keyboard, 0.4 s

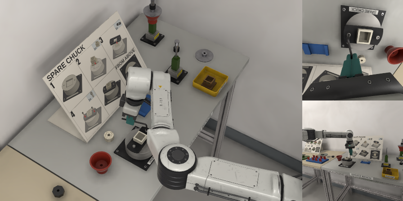R -67 1219 919, -13 99 3, -28 0 -96, 4. Base. Camera 1320, 0 77 64, 100 0 0

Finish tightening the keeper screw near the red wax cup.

> a4 r17 s26 q21 x4 B 0 0 0.1
